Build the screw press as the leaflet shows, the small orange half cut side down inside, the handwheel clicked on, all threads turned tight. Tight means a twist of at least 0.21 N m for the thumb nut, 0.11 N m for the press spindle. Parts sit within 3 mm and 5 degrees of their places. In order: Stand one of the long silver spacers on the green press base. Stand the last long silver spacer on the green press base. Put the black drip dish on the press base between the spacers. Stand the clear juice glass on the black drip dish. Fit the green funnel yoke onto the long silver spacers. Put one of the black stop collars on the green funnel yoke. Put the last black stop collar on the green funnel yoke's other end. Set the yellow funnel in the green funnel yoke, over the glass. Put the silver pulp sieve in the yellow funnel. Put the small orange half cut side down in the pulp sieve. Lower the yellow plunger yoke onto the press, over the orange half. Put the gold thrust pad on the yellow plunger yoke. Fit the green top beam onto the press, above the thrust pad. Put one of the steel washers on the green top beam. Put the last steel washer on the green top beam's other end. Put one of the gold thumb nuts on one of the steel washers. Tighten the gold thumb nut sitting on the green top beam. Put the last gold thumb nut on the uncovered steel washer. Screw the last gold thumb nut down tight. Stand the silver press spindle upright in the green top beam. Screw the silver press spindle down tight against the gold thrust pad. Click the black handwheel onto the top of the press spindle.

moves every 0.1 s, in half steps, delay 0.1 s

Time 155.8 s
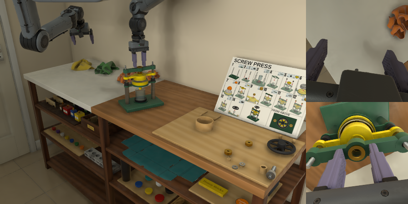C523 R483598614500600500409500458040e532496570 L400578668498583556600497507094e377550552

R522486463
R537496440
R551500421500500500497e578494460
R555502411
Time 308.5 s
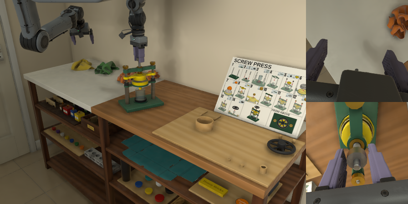C523 R483593614500600500430500572037e521470577 L400578668498583556600497507094e377550552

R500500498500478500500
hold
hold
R500500502500500500500
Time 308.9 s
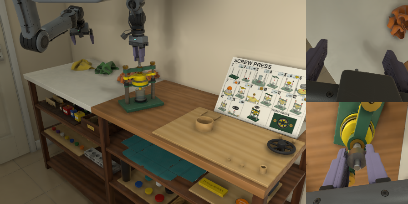C523 R483593614500600500424500565029e521469577 L400578668498583556600498507094e377550552

hold
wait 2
R500500500500544500500
R500500502500590500500
R500500500500604500500
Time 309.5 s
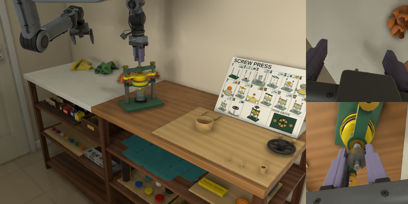C523 R483593614500600500440500580029e523472577 L400578668498583556600498507094e377550552

R502500500500604500500
R502500500500604500500
R502500500500606500500
R502500500500606500500
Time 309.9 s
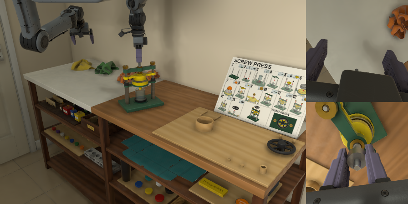C523 R483593614500600500516500599029e528479575 L400578668498583556600498507094e377550552

R502500500500604500500
R502500500500604500500
R500500498500606500500
R500500498500606500500
